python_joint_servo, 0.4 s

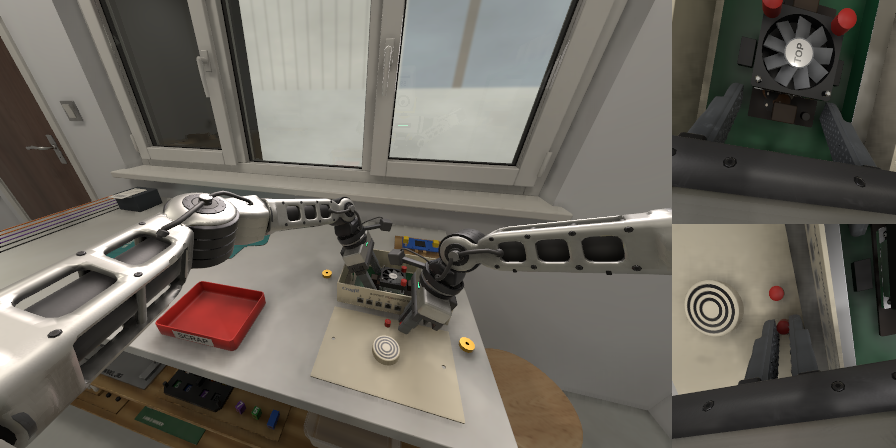R joints 107 22 -126 92 -61 46 145, 466 -45 22, 1 31 -95, 100 -3 0, 12. L joints 90 12 -111 47 -48 62 111, 584 28 22, -2 -48 -88, -100 4 0, 76. Torso joints 327. Base. Camera 127 22 427, 85 21 -47, 24 -97 0
right.servo_j([1.871, 0.391, -2.197, 1.607, -1.073, 0.807, 2.536])
right.gripper.move(0.012)
left.servo_j([1.572, 0.204, -1.932, 0.821, -0.841, 1.088, 1.941])
left.gripper.move(0.076)
torso.move(0.327)
base.move(0.000, 0.000, 0.000)

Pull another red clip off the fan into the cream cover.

right.servo_j([1.863, 0.388, -2.199, 1.600, -1.076, 0.802, 2.533])
right.gripper.move(0.023)
left.servo_j([1.553, 0.192, -1.936, 0.803, -0.845, 1.077, 1.932])
